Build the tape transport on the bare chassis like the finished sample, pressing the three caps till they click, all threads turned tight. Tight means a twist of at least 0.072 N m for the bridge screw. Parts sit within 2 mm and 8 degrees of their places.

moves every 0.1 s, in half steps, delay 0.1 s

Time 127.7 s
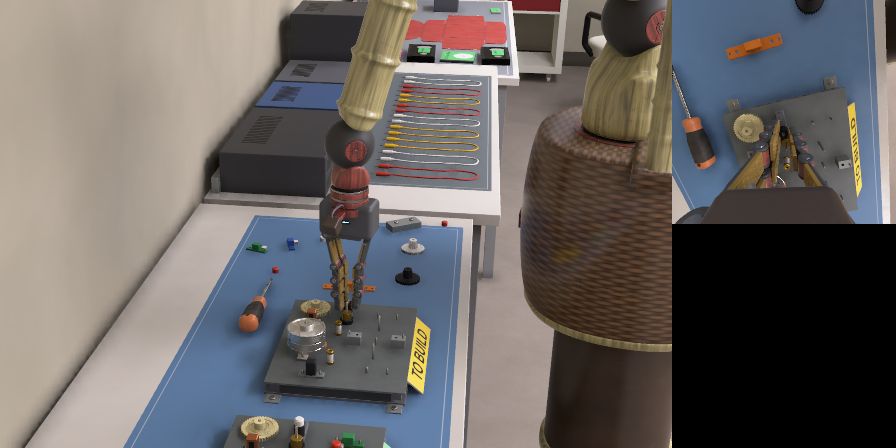C524 R506698615500600500595500467012e545532624

R502498502500498500510
R502498502500498500507
R502498502500500500500
hold
hold
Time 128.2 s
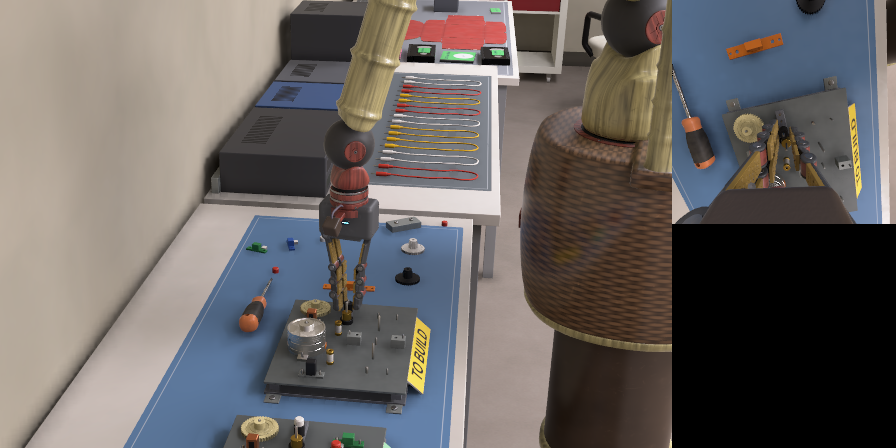C524 R506699615501600500595500468019e545533624

R504496500
R504488500
R504472500
R502456506500500500504
R501448514500502500500
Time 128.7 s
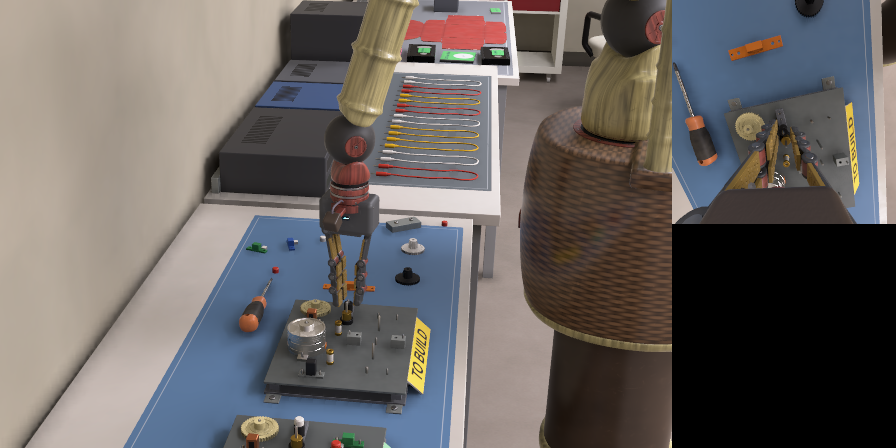C524 R506695615500600500595500468020e546531625

R498452538500508500500
R492464574500514500500
R487478603500520500500
R484490619500522500500
R484494623500524500500
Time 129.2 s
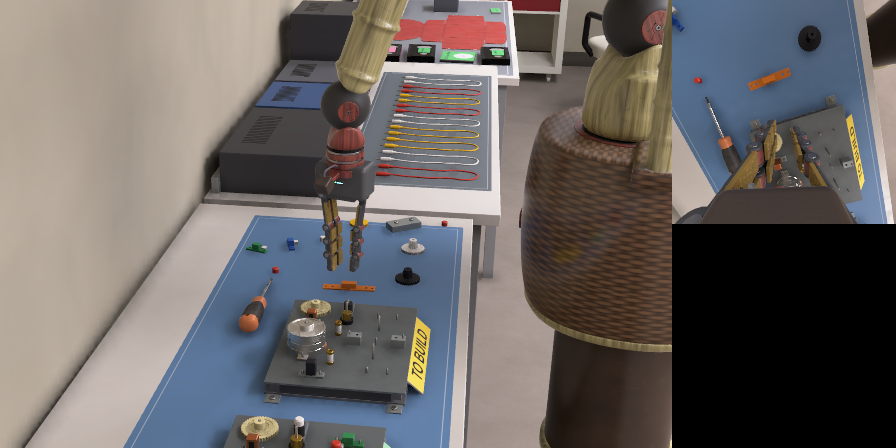C524 R504687632500600500590500457024e549523635

R486496623502524500500
R486496621502524500500
R486498621502524500500
R486498623502524500500
R486498623502524500500
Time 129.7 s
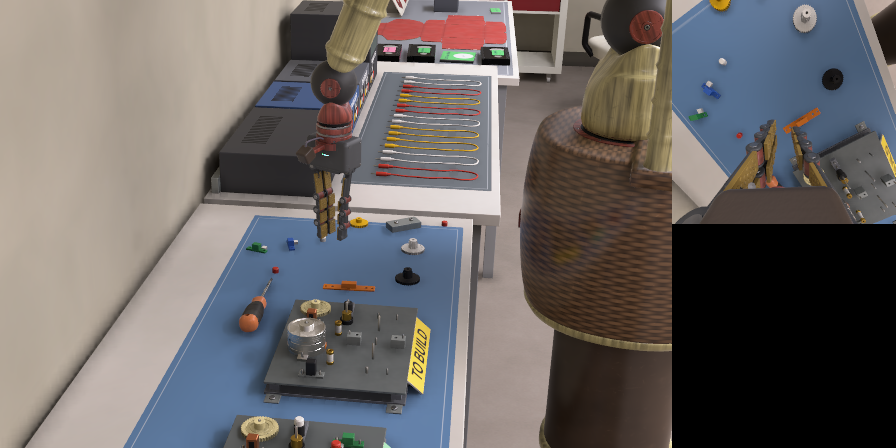C524 R499686664500600499579499438024e548524655

R484498623502524500500
R484502623502524500500
R486516615502522500500
R489536604502520500500
R492550582502516500500
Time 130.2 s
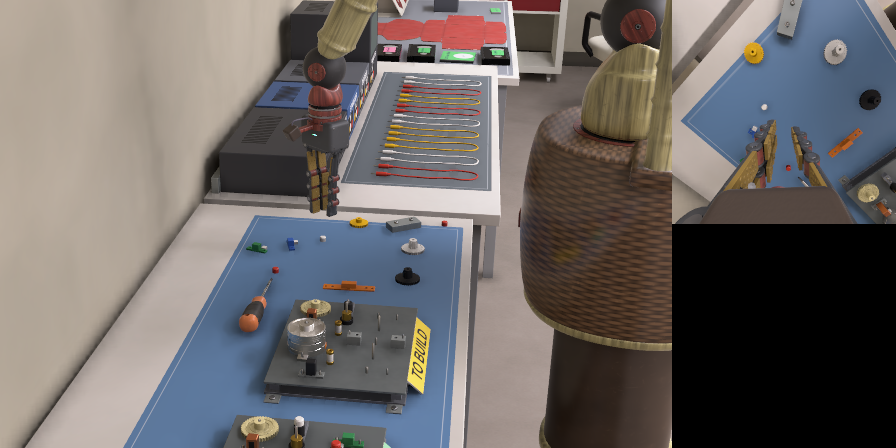C524 R495689695501600499564499423024e547530674

R495558552502510500500
R499552526
R502538508
R500522500504500502500
R502512498
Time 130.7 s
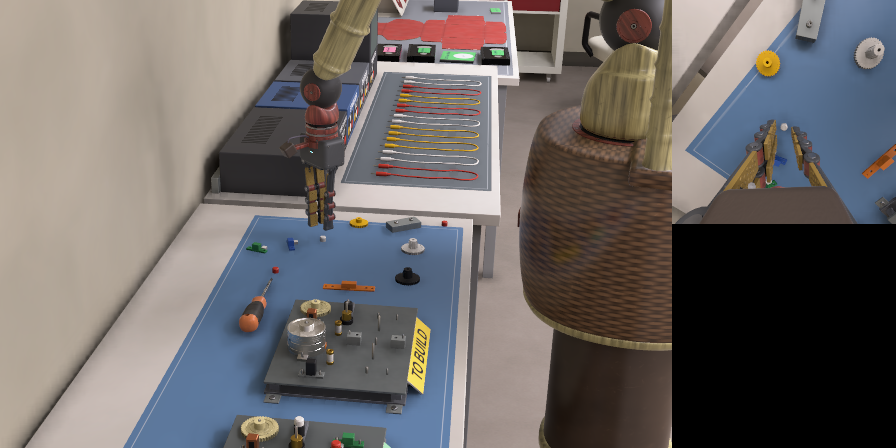C524 R494702705501600499559499419024e543542683

hold
R502500500
hold
hold
hold
hold
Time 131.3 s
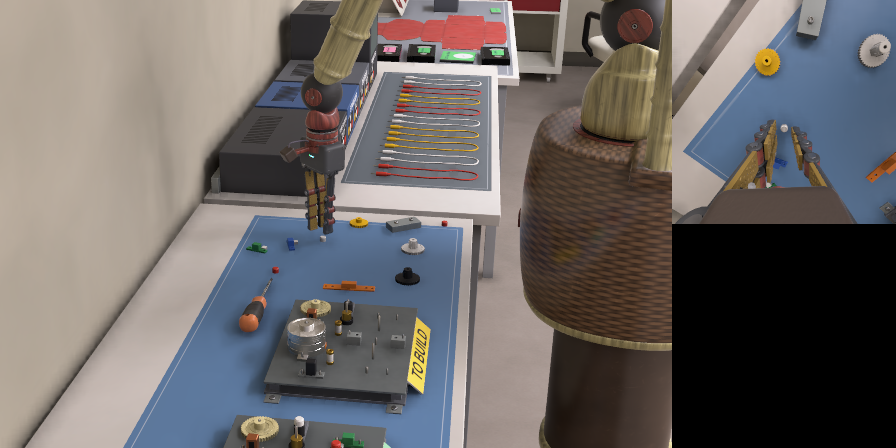C524 R494703705500600500559500419024e542544683

hold
R502510500
R502522500
R502526500498500500500
R500516500
R502508500
hold
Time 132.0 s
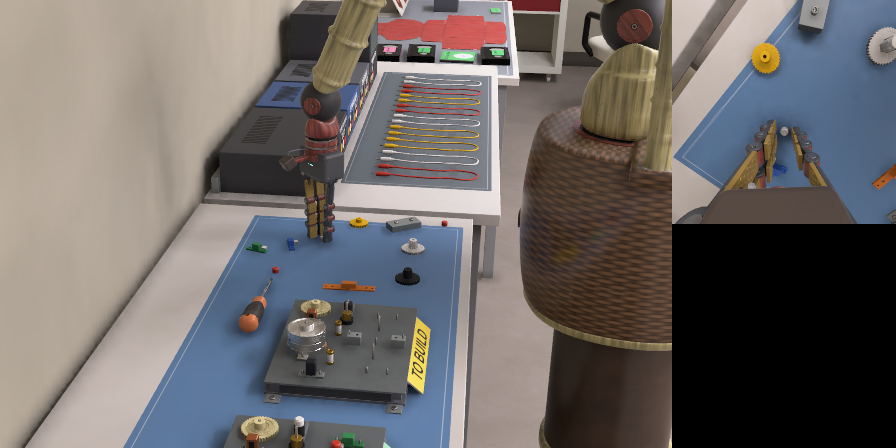C524 R493708705501600499559499419024e541548684

hold
R504494500500500502483
R502496500
hold
hold
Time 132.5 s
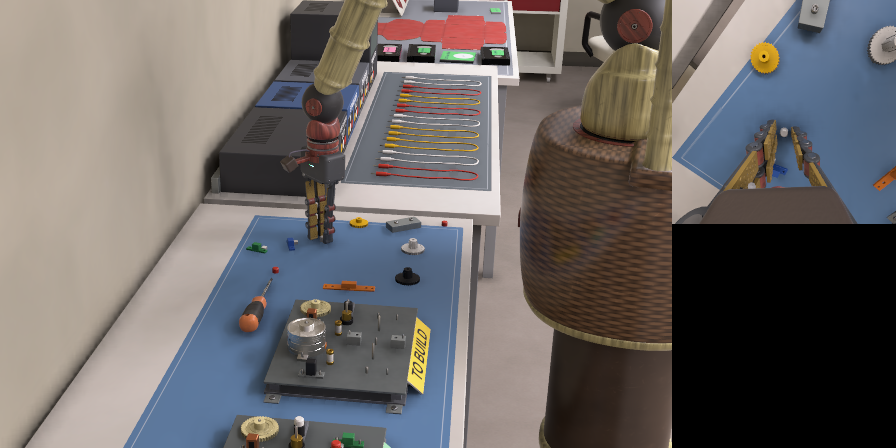C524 R494708705500600499559500419024e541548684

hold
hold
hold
hold
hold
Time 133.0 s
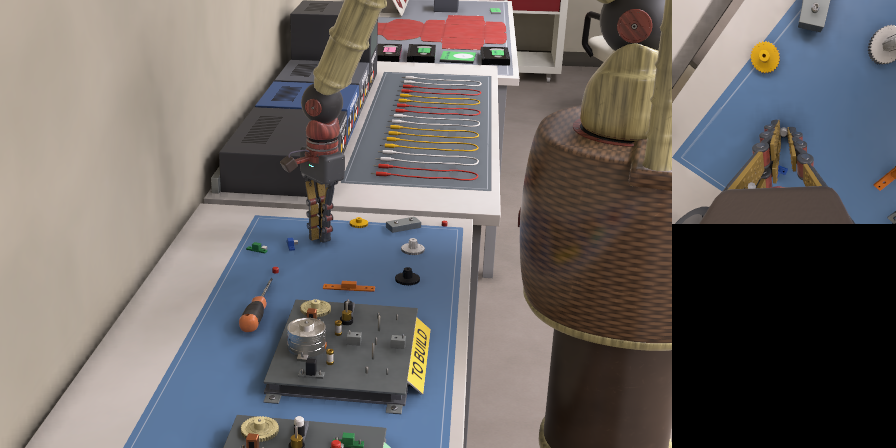C524 R493709705500600499559500419011e541548684

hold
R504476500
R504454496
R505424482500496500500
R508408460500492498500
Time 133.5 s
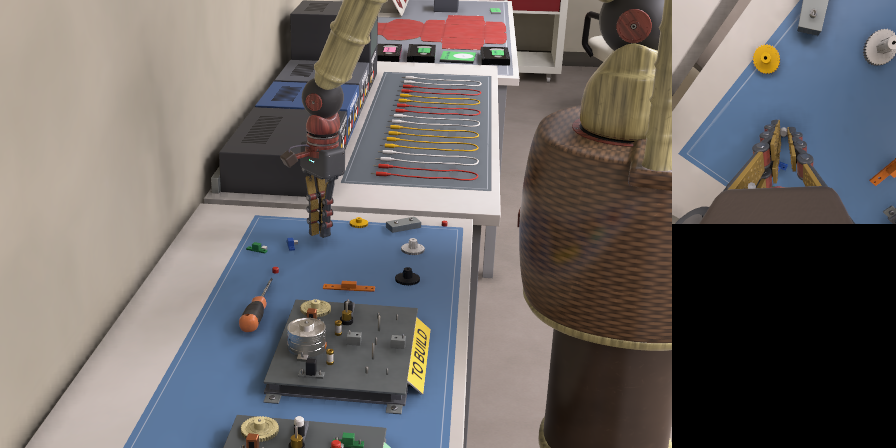C524 R493704705499600500559500419011e543544683

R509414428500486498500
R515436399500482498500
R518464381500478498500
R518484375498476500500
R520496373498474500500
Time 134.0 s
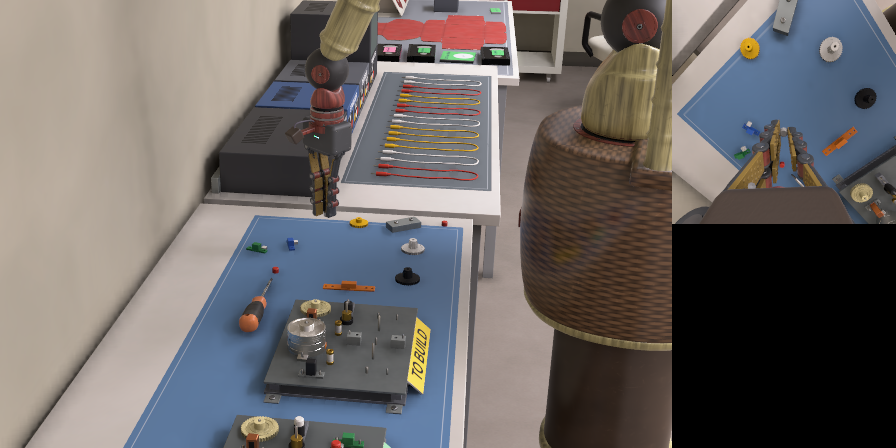C524 R496687685500600501569501428012e548527668

R520498375498474500500
R518496375498476500500
R522498373498476500500
R520498373498476500500
R522500373498476500500
